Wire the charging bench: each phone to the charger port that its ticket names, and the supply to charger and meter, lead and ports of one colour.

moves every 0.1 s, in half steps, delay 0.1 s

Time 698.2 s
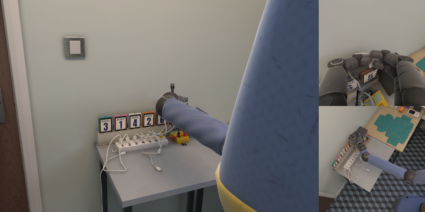C518 R529600594515532594599496485000t500490658i515504658m485512662e563577414

hold
hold
hold
R500520490
R500516490
R500510490
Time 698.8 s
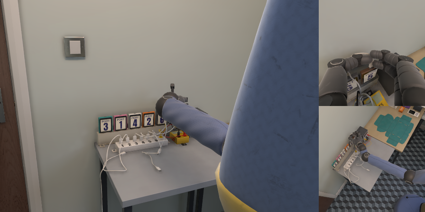C518 R529600594516532594599496485000t500490658i515504658m485512662e563577414

R500506490
hold
hold
hold
hold
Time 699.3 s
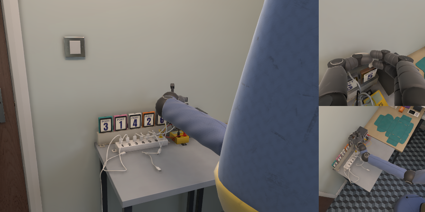C518 R530600594516532594599496485000t500490658i515504658m485512662e563577413

hold
R500504493500502497500
R500502493499508498500
R498502494499512498500
R498500494499512498500
